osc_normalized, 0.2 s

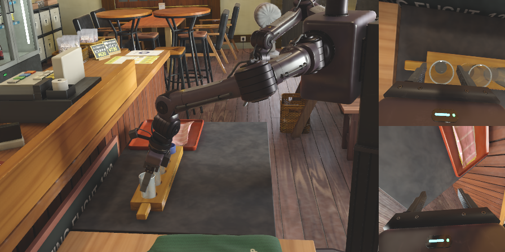R 497 -145 155, 50 1 -87, 87 4 50, 80. L 463 553 79, 33 16 -93, 45 -90 0, 76. Base. Camera -367 1539 744, 52 -78 -35, -84 -54 -5

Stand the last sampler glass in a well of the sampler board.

[0.000, 0.000, 0.000, 0.000, 0.000, 0.000, -0.46, -0.004, 0.000, 0.009, 0.000, 0.000, 0.000, -0.38, 0.000, 0.000, 0.000]
